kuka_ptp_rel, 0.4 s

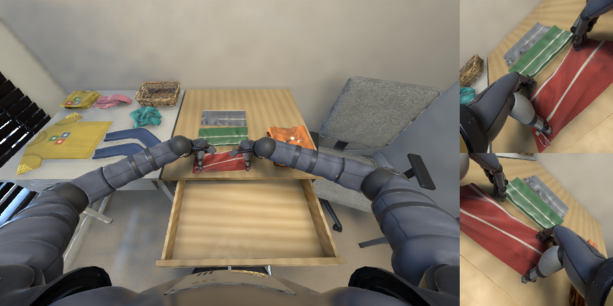R joints 55 33 -78 99 30 -61 61, 553 -64 816, -1 7 -100, 97 23 1, 93, tips 15 -7 124, 21 99 125, 4 103 124, -13 99 122, -27 97 106. L joints 47 37 -67 100 30 -62 53, 560 117 815, -1 -7 -100, -98 19 0, 96, tips 16 13 123, 21 -101 125, 4 -101 125, -12 -101 121, -28 -100 105. Torso joints 702. Base. Head 0 52. Camera 125 0 1406, 62 0 -79, 0 -100 0

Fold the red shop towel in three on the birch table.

R: PTP_REL {A1 0.14, A2 -0.15, A3 -0.03, A4 0.13, A5 -0.03, A6 -0.85, A7 0.26}
R: GRIP(68.6)
R: SET_thumb({thumb_x 0.0, thumb_y 17.9, thumb_z 1.9})
R: SET_index({index_x -0.1, index_y -7.4, index_z 1.5})
R: SET_middle({middle_x 0.9, middle_y -9.6, middle_z 1.7})
R: SET_ring({ring_x -0.1, ring_y -3.8, ring_z -0.2})
R: SET_little({little_x -0.3, little_y -1.2, little_z 1.1})
L: PTP_REL {A1 0.12, A2 0.11, A3 0.08, A4 0.11, A5 0.19, A6 -0.10, A7 -0.11}
L: SET_thumb({thumb_x -0.4, thumb_y -3.4, thumb_z 1.5})
